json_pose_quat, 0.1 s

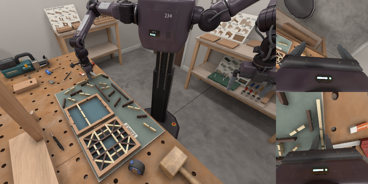R 234 -507 35, 0 1 -100, -49 -87 0, 20. L 329 432 291, 0 0 -100, 0 100 0, 110. Base. Camera 906 192 702, -67 -29 -68, -38 92 -2
{"right": {"position": [0.234, -0.507, 0.035], "rotation": [0.002, -0.967, 0.255, 0.001], "gripper": 0.020}, "left": {"position": [0.329, 0.432, 0.291], "rotation": [0.001, 0.000, -1.000, 0.000], "gripper": 0.110}, "base": [0.000, 0.000, 0.000]}

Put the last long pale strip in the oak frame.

{"right": {"position": [0.235, -0.507, 0.032], "rotation": [0.003, -0.967, 0.255, 0.001]}, "left": {"rotation": [0.001, 0.000, -1.000, 0.001]}}
